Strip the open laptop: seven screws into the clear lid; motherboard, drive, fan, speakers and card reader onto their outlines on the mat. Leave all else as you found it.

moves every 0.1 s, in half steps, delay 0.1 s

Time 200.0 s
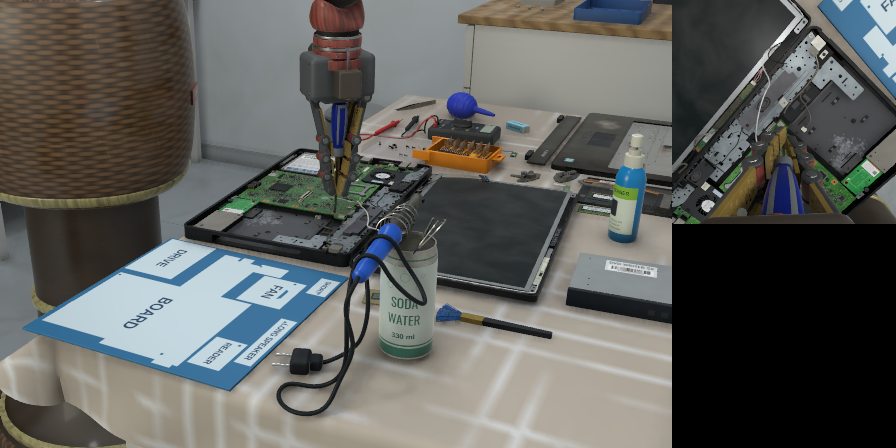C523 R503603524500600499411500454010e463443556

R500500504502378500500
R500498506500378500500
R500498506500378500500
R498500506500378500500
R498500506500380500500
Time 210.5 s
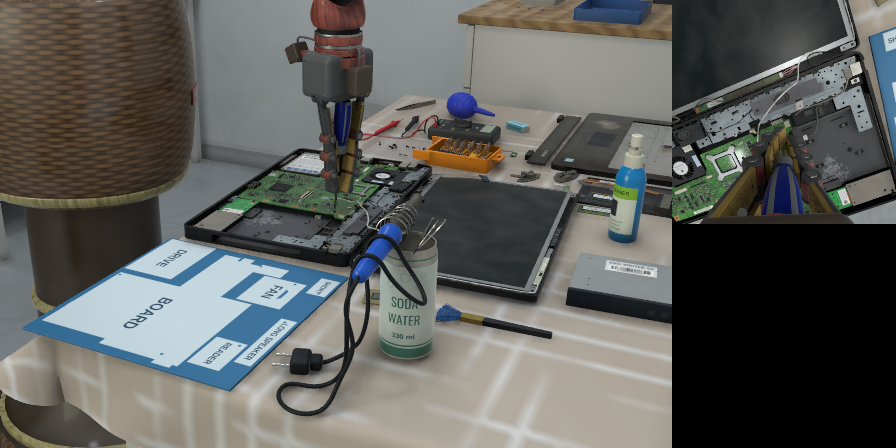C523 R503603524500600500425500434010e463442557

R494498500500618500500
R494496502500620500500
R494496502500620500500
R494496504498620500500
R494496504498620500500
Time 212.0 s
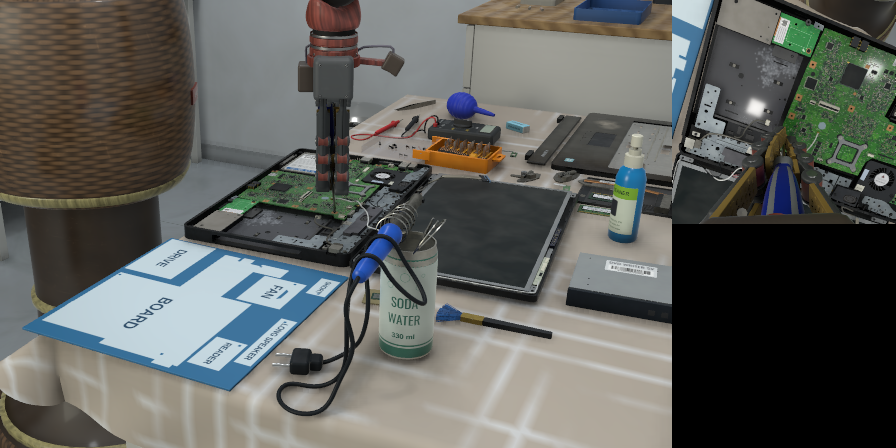C523 R501603525500600500497500600010e462442557

R498498498500386500500
R500498498500380498500
R500498498500380498500
R500498498500380500500
R502498500500380500500
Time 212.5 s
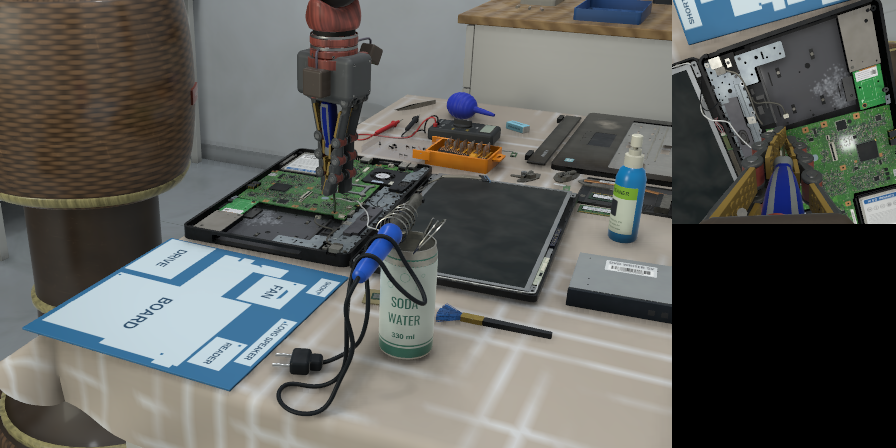C523 R501603524500600500415500553010e462442556

R502498500500380500500
R502498502500380500500
R502498502500388500500
R500498502500426500500
hold
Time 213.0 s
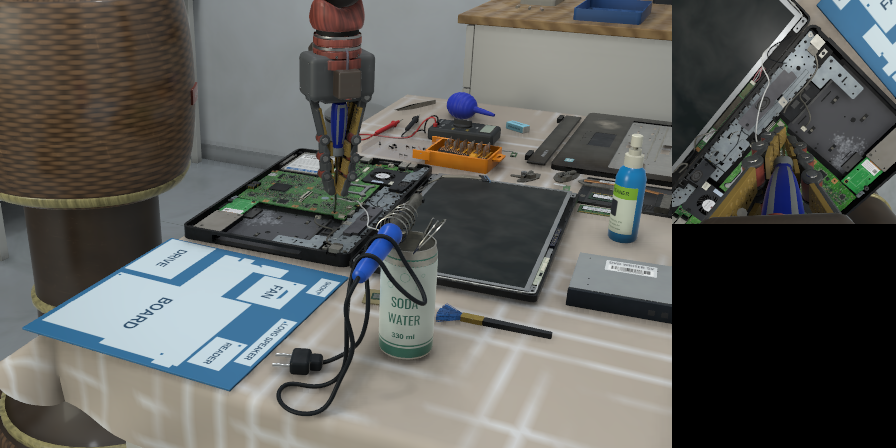C523 R502603524500600500410500457010e463443556

hold
hold
R500498502500454500500
R502498504500408500500
R502498504500382500500
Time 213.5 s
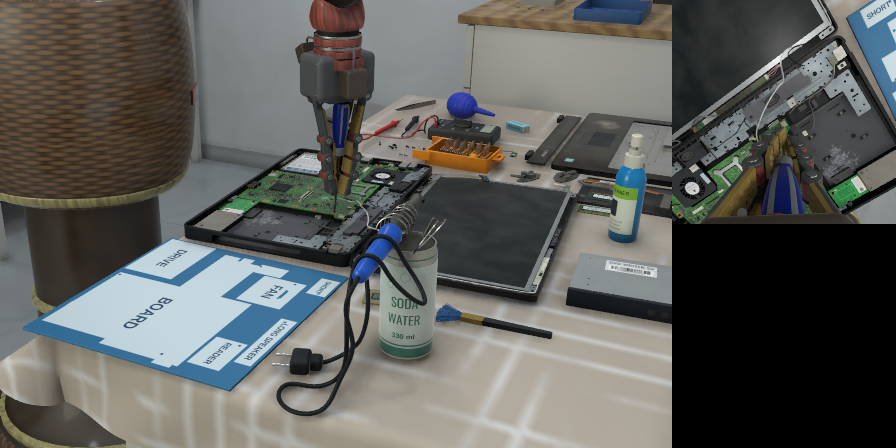C523 R503603524500600500424500435010e463443556

R500498504500380500500
R500498506500380500500
R500498506500380500500
R498498506500380500500
R498498506500388500500
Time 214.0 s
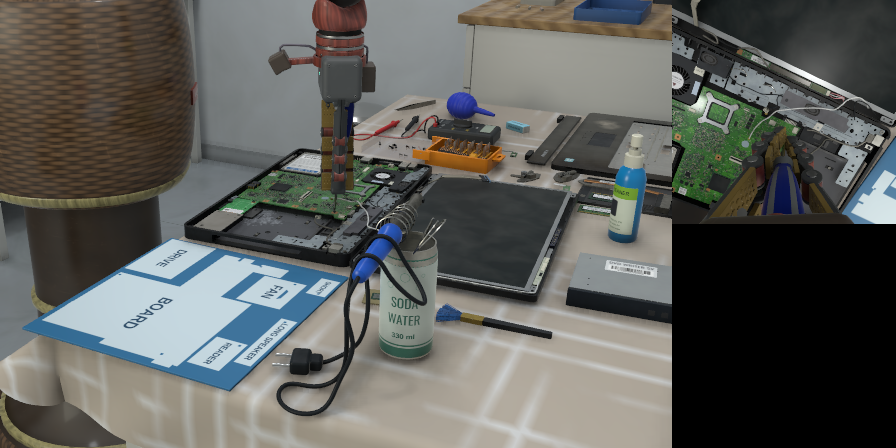C523 R503603525500600500528500404010e463443557

R498498504500428500500
R498498504500470500500
hold
hold
hold
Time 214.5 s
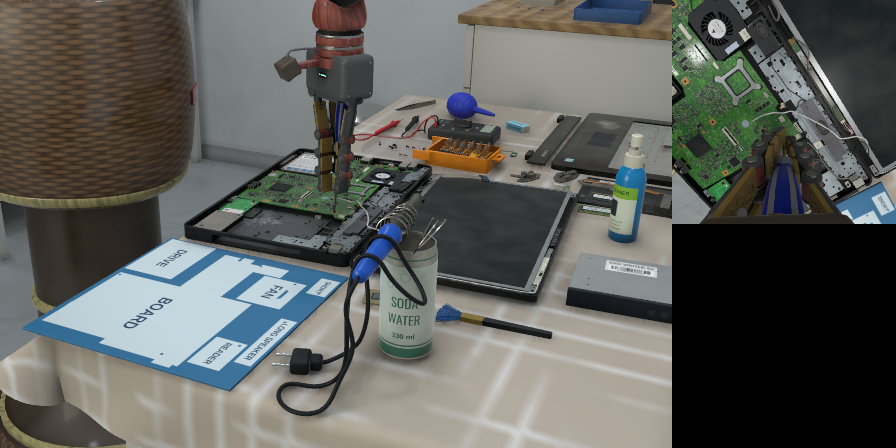C523 R503603525500600500557500418010e463443557

R498498504500454500500
R496498504502408500500
R496498504502382500500
R494498504502380498500
R494498504500380498500
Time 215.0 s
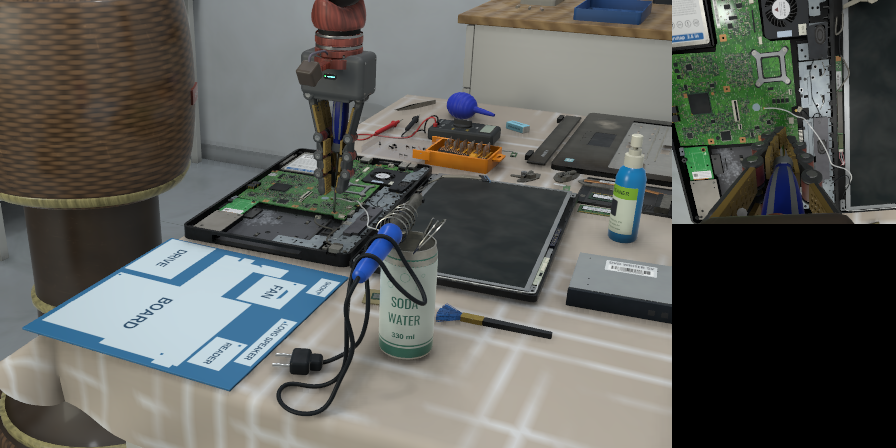C523 R503603525500600500597500476010e463443557

R494498504500388498500
R496498502500426500500
hold
hold
hold
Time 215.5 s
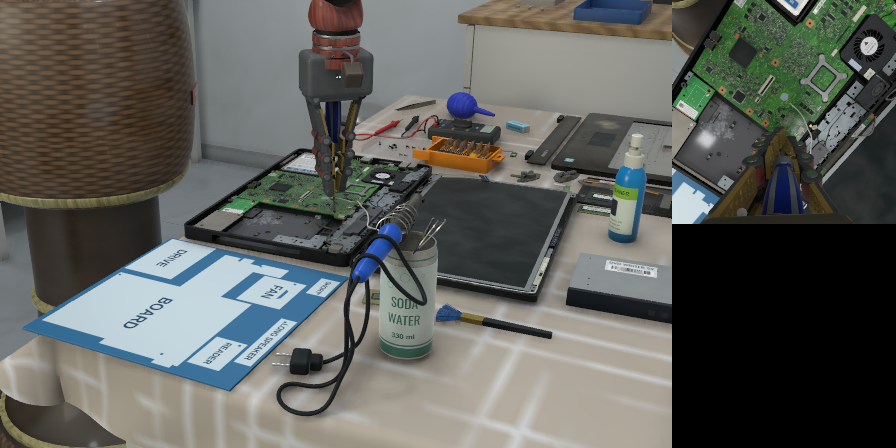C523 R502603526500600500596500529010e463442557

R498496502
R500494502498508500500
R500492502498544500500
R502494502500582500500
R502496500500606500500
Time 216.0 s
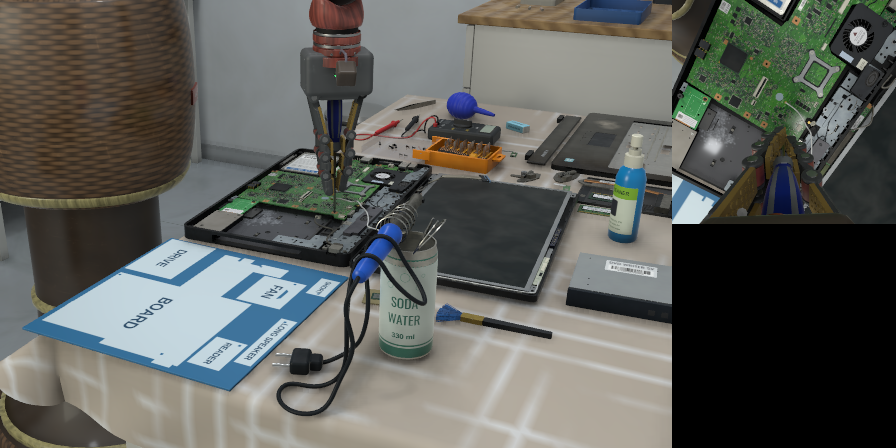C523 R502603526500600500599500510010e463442558

R502496500500610500500
R502496500500610500500
R502496500500610500500
R500496498500610500500
R500496496498610500500
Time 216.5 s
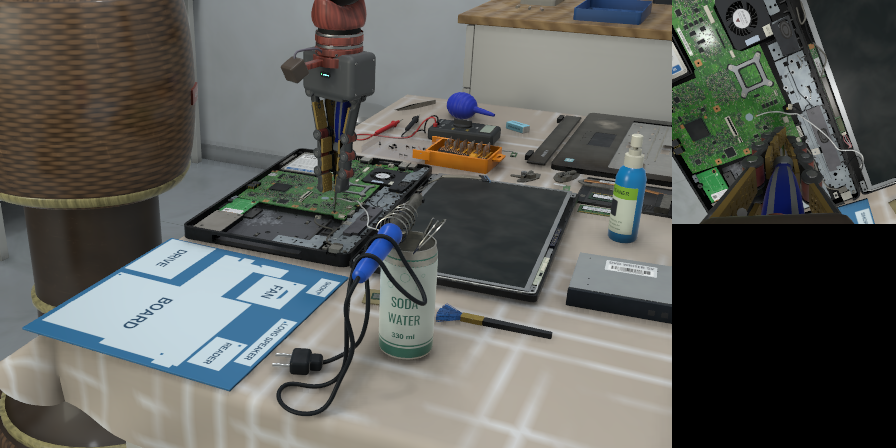C523 R503603525500600500566500425010e463442557

R498496496498610500500
R498496498500610500500
R498496498500610500500
R498496498500612500500
R496496498500612500500
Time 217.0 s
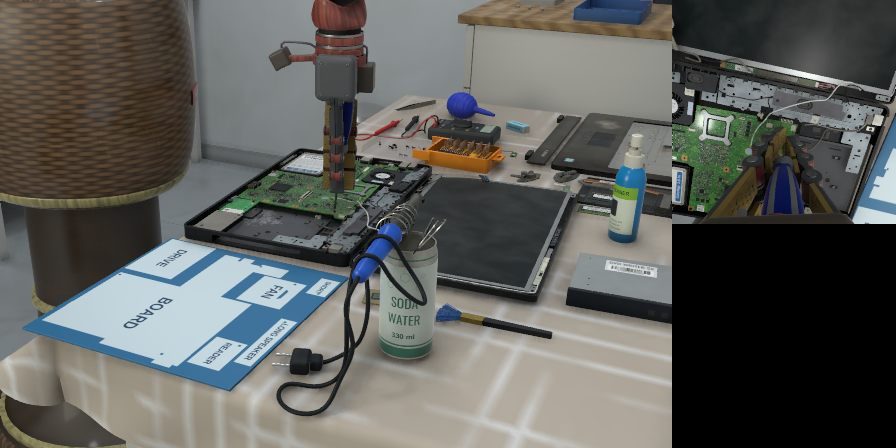C523 R503603524500600500466500406010e463443557

R494496500500610500500
R494496500500610500500
R494496500498610500500
R496496500498610500500
R494496502500610500500
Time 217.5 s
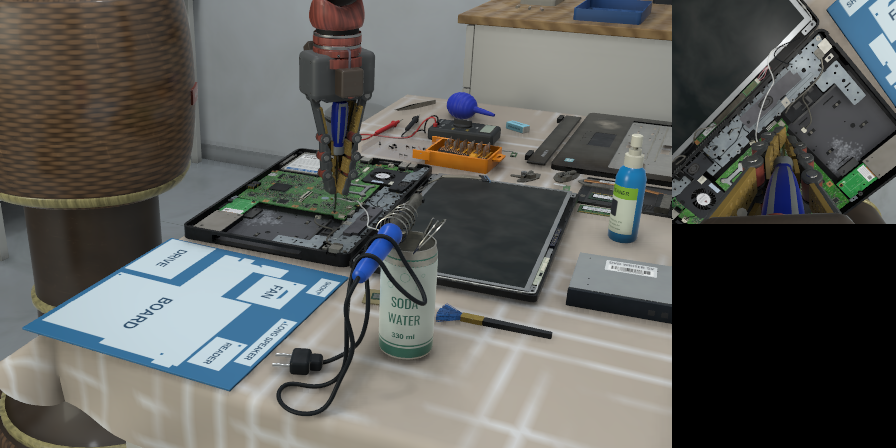C523 R502603523500600500406500465010e462443556

R494496504500610500500
R494496504500612500500
R496496504500612500500
R496496504500610500500
R496496504500610500500
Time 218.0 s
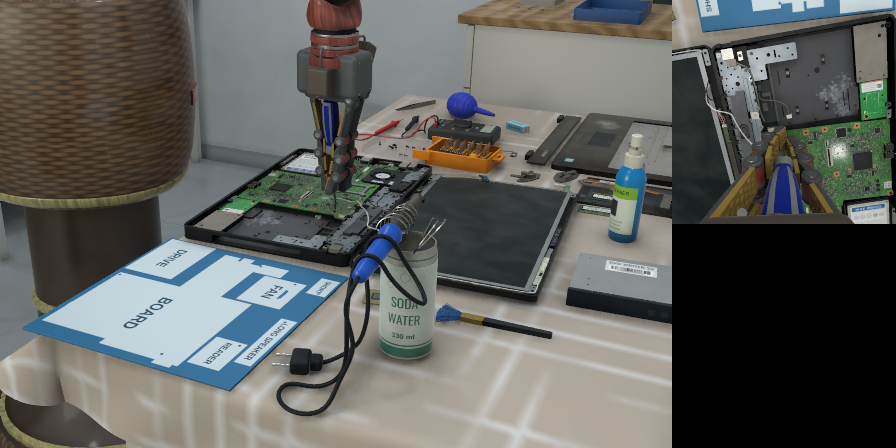C523 R502603524500600500418500558010e462442557

R496498506498610500500
R498498506498610500500
R498498506500604500500
R498498504500568500500
R498498502500528500500
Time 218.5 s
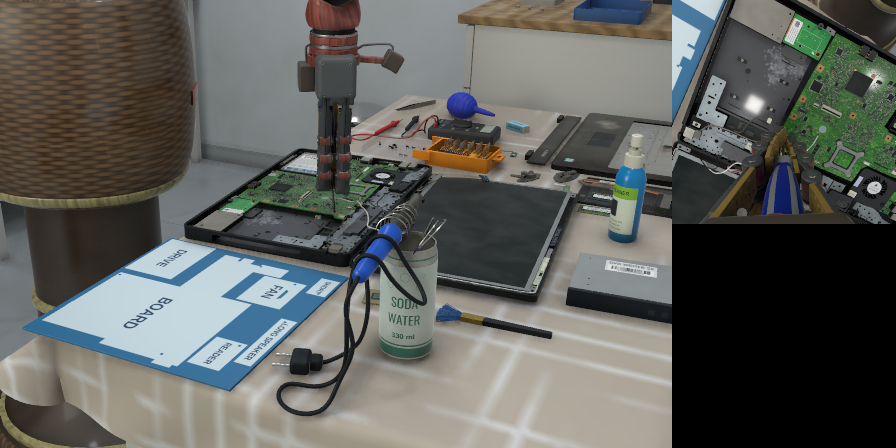C523 R501603525500600500497500600010e462442557

R498500502
R498498502500492500500
R498498502500454500500
R498496498500412500500
R500496498500386500500
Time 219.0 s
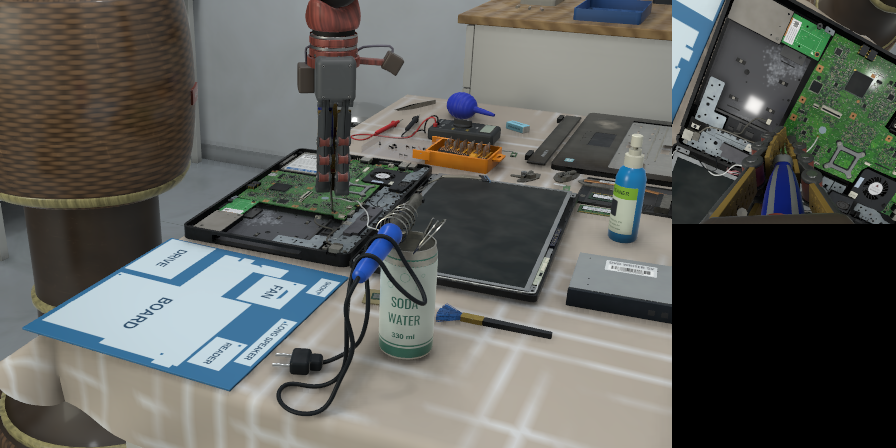C523 R501603525500600500472500596010e462443557

R500496498500380498500
R502496498500380498500
R502496498502382498500
R502496500500382500500
R502498500500380500500
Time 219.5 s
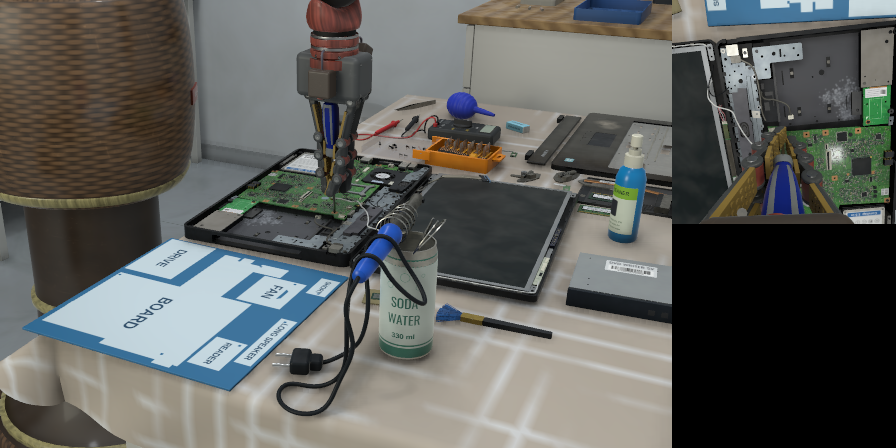C523 R502603524500600500403500525010e462443556

R502496502500380500500
R502496502500388500500
R500496502500426500500
hold
hold
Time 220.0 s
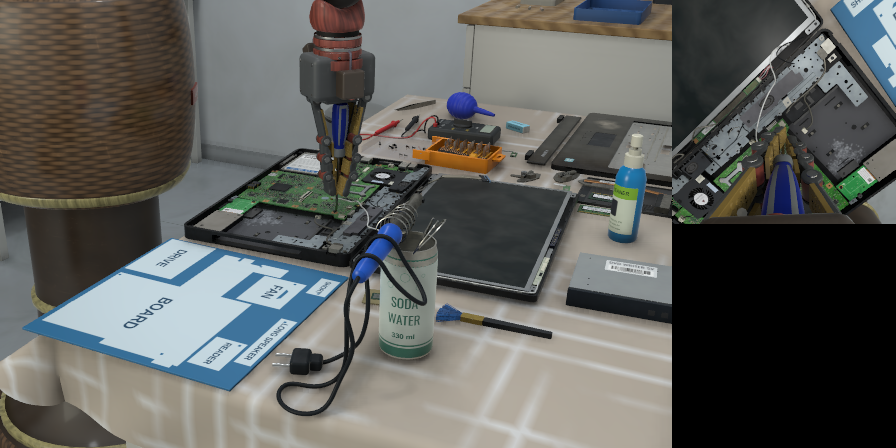C523 R502603524500600500412500452010e463443557

R498496502500500500500
hold
hold
hold
hold
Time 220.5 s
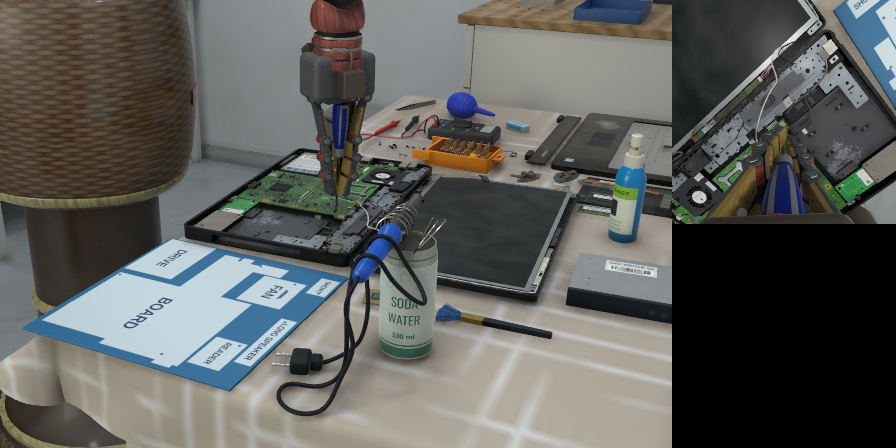C523 R502603524500600500412500452010e463443557

hold
hold
hold
hold
hold
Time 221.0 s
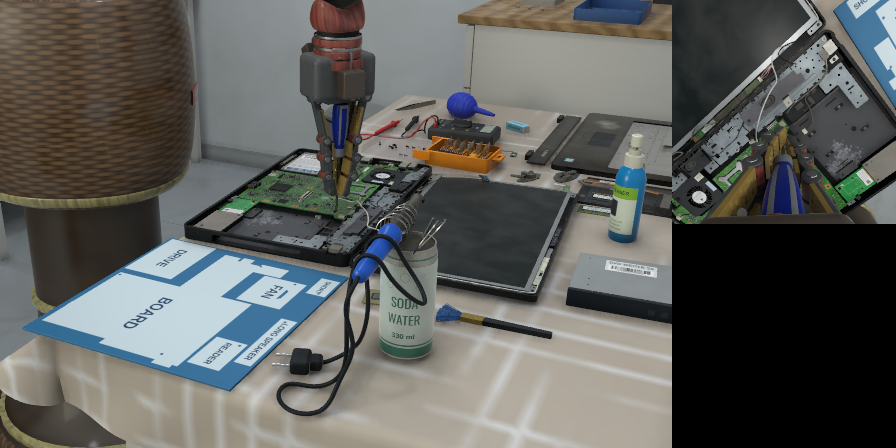C523 R502603524500600500412500452010e463443557

hold
hold
hold
hold
hold
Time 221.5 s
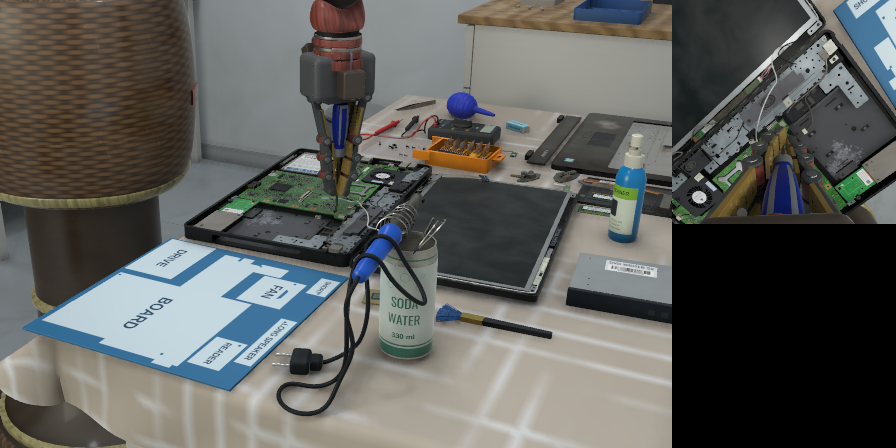C523 R502603524500600500412500452010e463443557

hold
hold
hold
hold
hold
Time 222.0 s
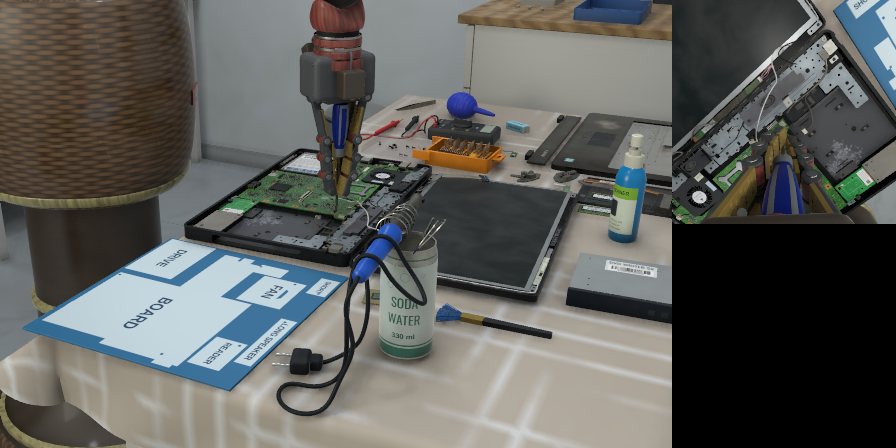C523 R502603524500600500412500452010e463443557

hold
hold
hold
hold
hold
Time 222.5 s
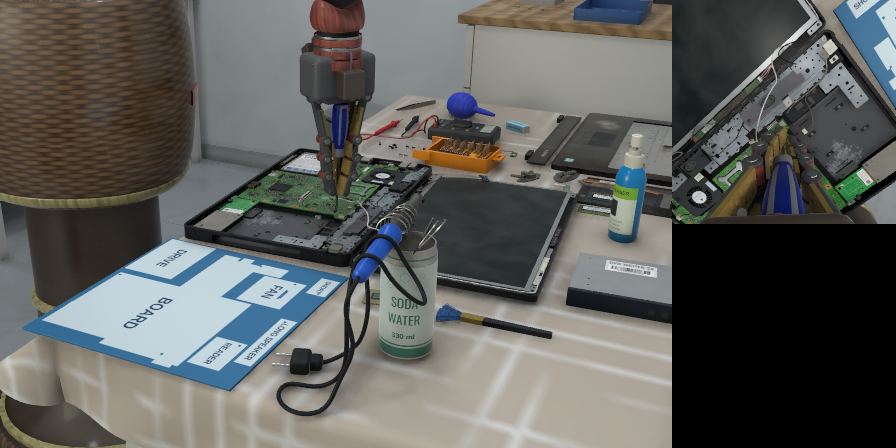C523 R502603524500600500412500452010e463443557

hold
hold
hold
hold
hold
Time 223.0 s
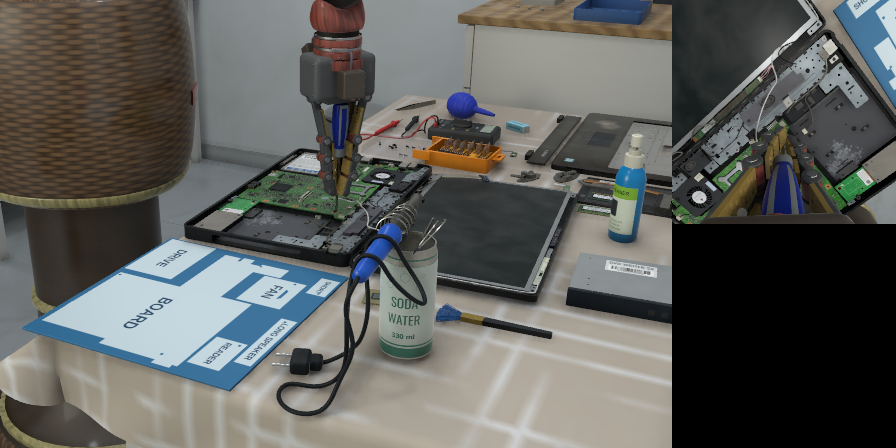C523 R502603524500600500412500452010e463443557

hold
hold
hold
hold
hold
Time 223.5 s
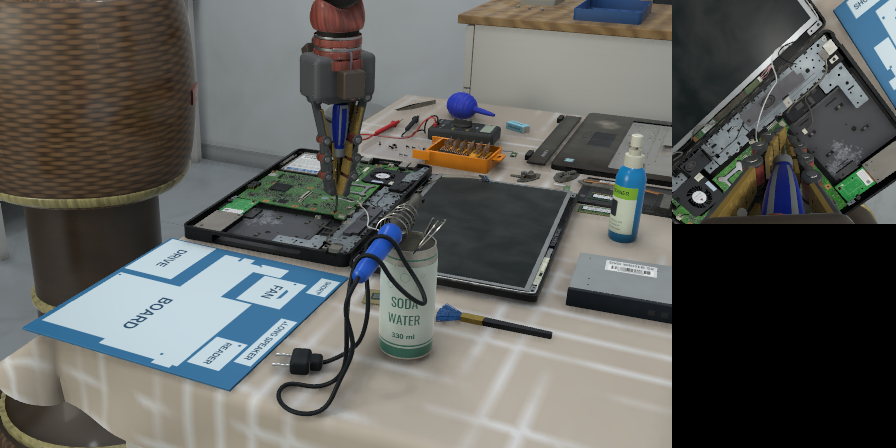C523 R502603524500600500412500452010e463443557

hold
hold
hold
hold
hold
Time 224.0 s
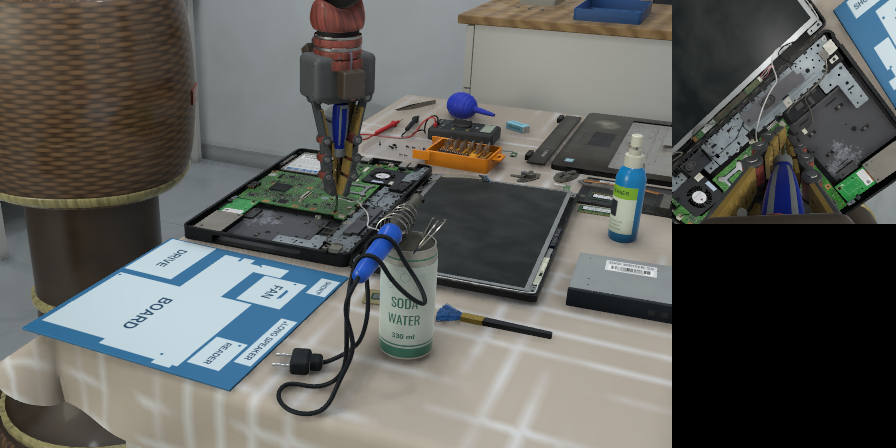C523 R502603524500600500412500452010e463443557

hold
hold
hold
hold
hold
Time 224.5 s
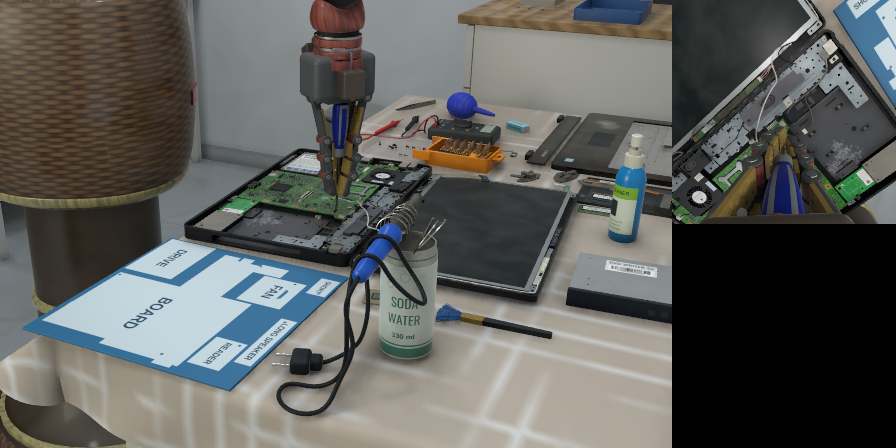C523 R502603524500600500412500452010e463443557

hold
hold
hold
R498492502
R498488502500506500500
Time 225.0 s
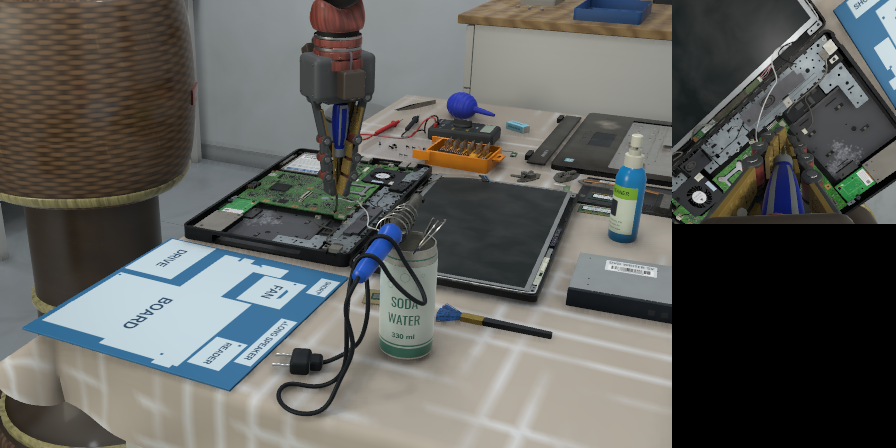C523 R502603524500600500412500452010e463443557

R496488504500546500500
R494492504500590500500
R494496504500614500500
R496496502498610500500
R498496502498572500500
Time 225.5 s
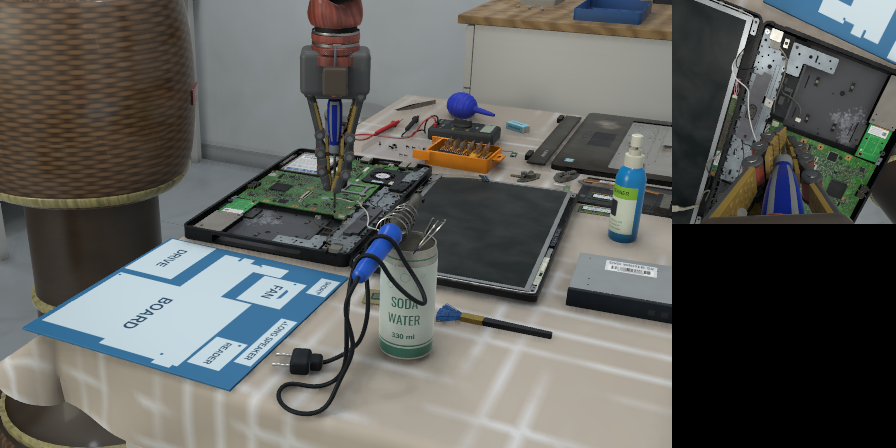C523 R502602524500600500401500511010e462442557

R498496502500530500500
hold
hold
R498498502
R498500504
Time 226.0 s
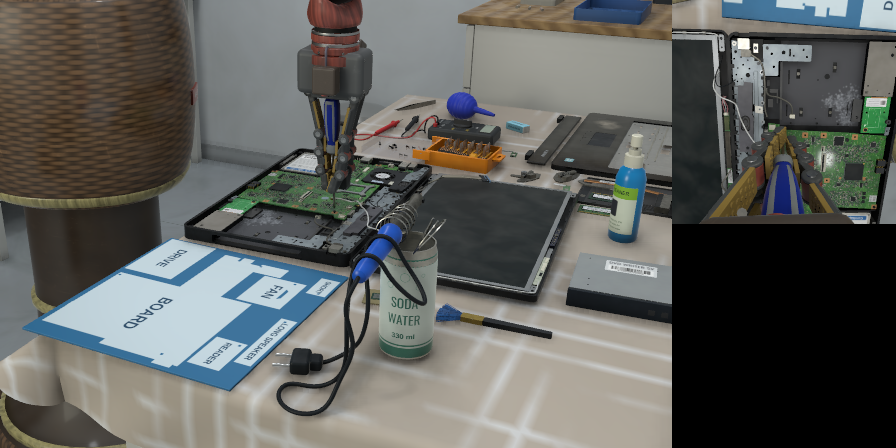C523 R502602524500600500405500533010e462442557

R498502504
hold
R498500502
R498500502
hold
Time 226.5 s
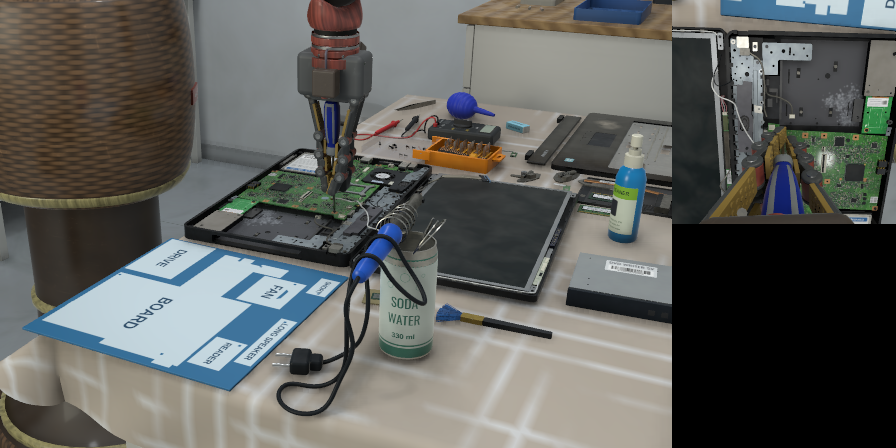C523 R502603524500600500405500533010e462443557

hold
hold
R498498502500454500500
R498498502500408500500
R500498500500382498500
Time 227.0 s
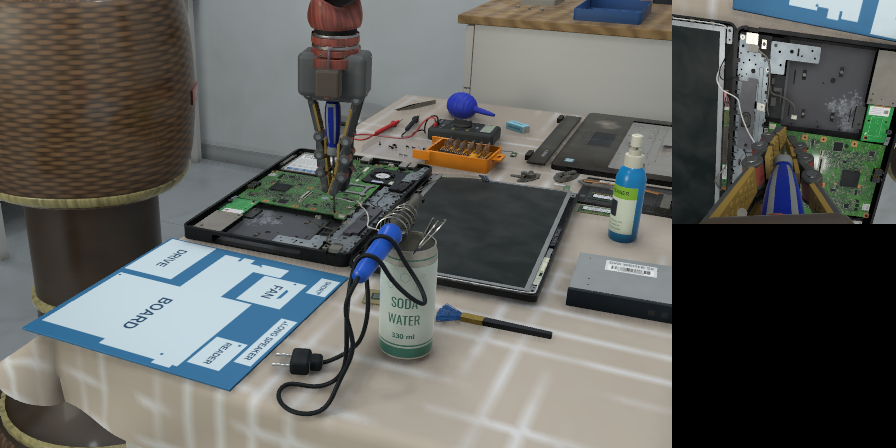C523 R502603524500600500401500513010e462443557

R500498500500380498500
R500498502500380500500
R500498502500380500500
R500498502500380500500
R500498502500380500500
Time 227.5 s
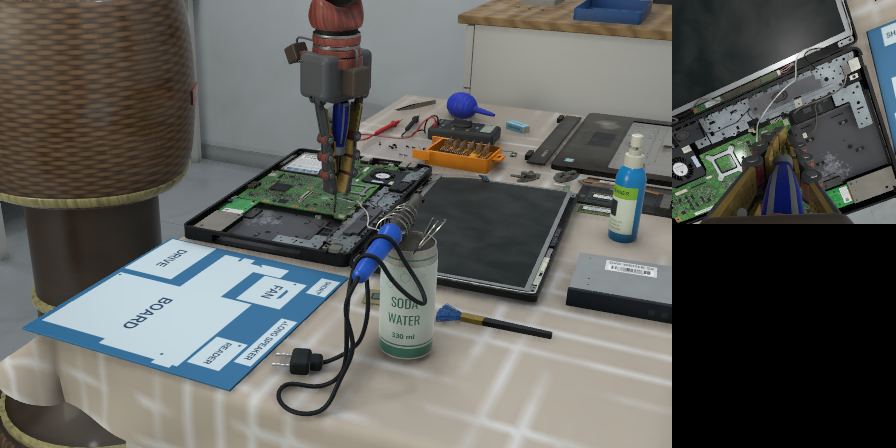C523 R502603524500600500439500421010e462443557

R498498502500380500500
R498498502500388500500
R498498502500428500500
R498498502500470500500
hold
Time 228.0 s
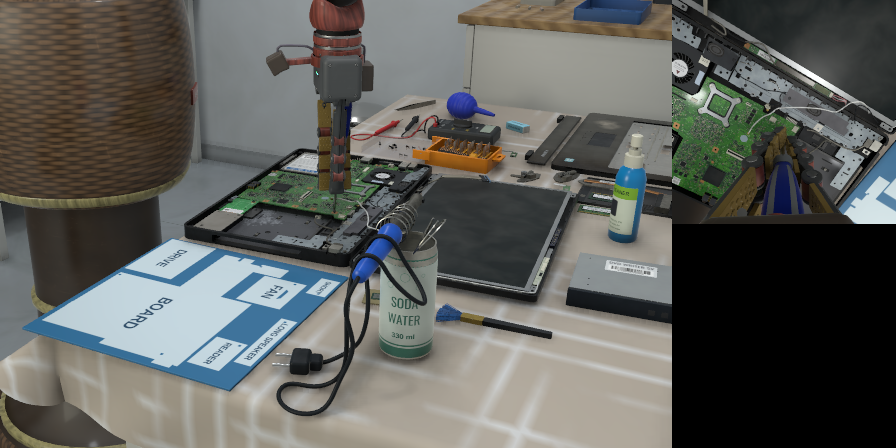C523 R502603524500600500518500402010e462443557

hold
R498498504500454500500
R500498504500408500500
R500498504500382500500
R498498504500380498500
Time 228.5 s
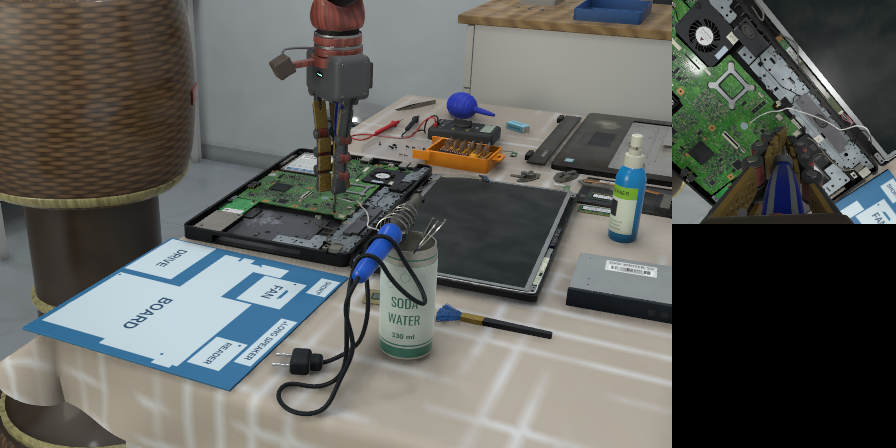C523 R502603525499600500564500423010e463443557

R498498504500380498500
R498498504500380500500
R498498504500380500500
R498498502500388500500
R498498502500428500500
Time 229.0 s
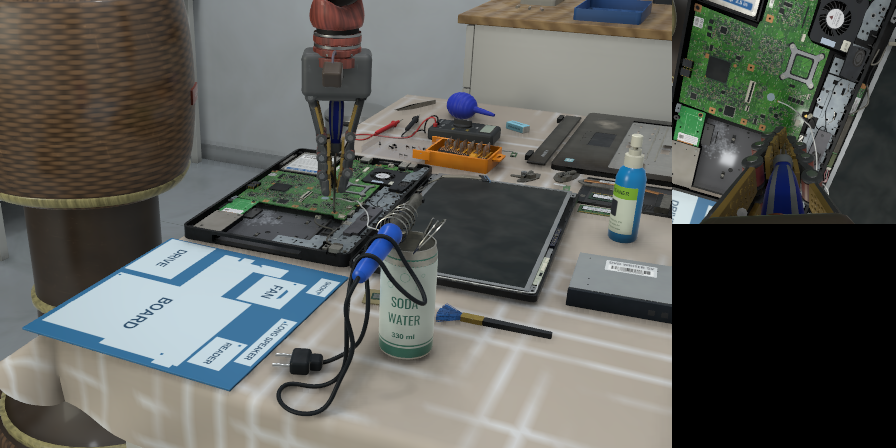C523 R502603525500600500599500516010e462443557

R498498502500470500500
hold
hold
hold
hold
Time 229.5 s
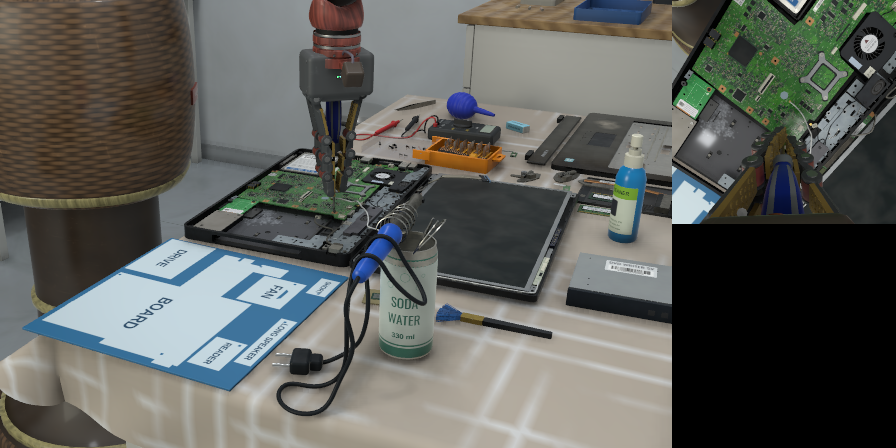C523 R502603525500600500596500529010e462443557

hold
hold
hold
R500496502
R500494502500508500500
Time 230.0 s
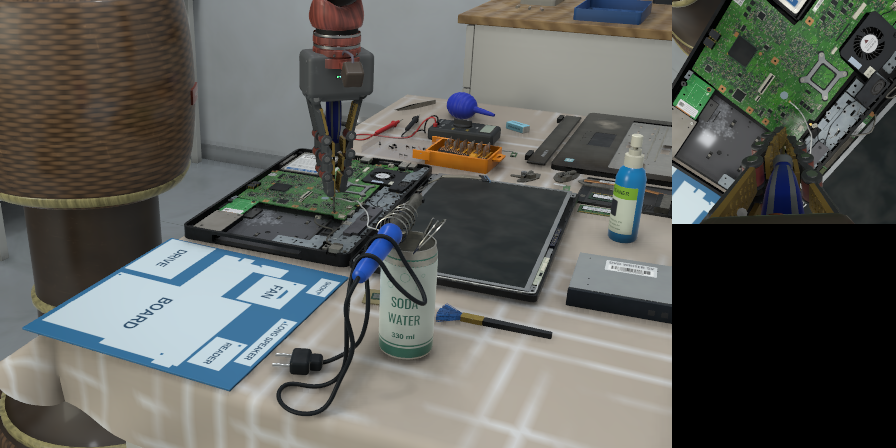C523 R502603525500600500596500529010e462443557

R500492500500546500500
R500492500500590500500
R500494500500614500500
R500496500498618500500
R500498500498620500500
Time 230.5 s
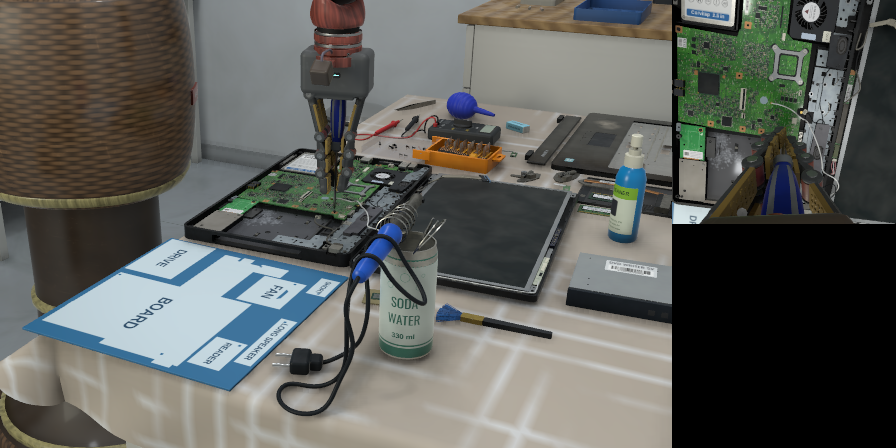C523 R503602525500600500595500468010e462442557

R498496500500620500500
R498496500500620500500
R498496498500620500500
R498498500498620500500
R496496500500618500500
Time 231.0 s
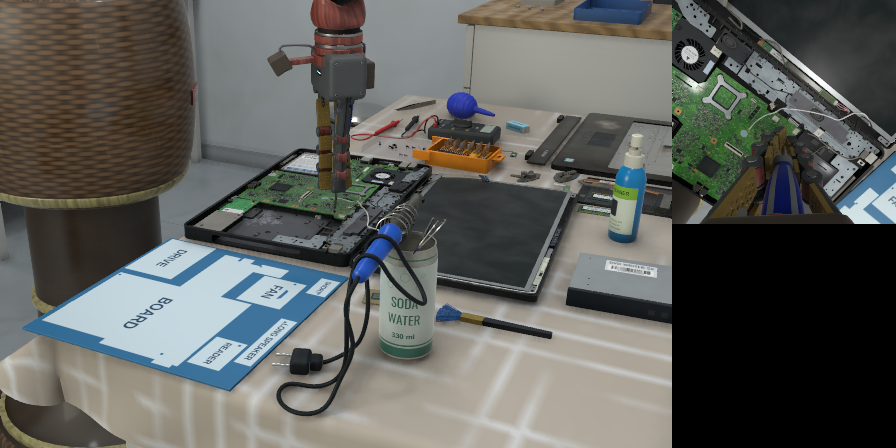C523 R503603524500600500520500402010e462443557

R496496502500618500500
R496496500500620500500
R496496502498620500500
R496496502498620500500
R496496502500620500500
